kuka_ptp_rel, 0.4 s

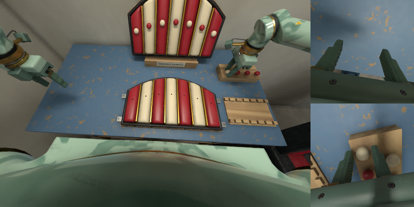R joints 100 54 -103 86 -116 91 -85, 544 -356 52, 0 1 -100, 100 0 0, 33. L joints 83 89 -73 123 124 -108 68, 376 419 126, 0 0 -100, 0 -100 0, 68. Torso joints 266. Base. Head 3 66. Camera 156 3 471, 41 2 -91, 5 -100 0

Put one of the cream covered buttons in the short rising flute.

R: PTP_REL {A1 0.10, A2 -0.08, A3 -0.05, A4 -0.02, A5 -0.03, A6 0.17, A7 0.04}
R: GRIP(0.0)
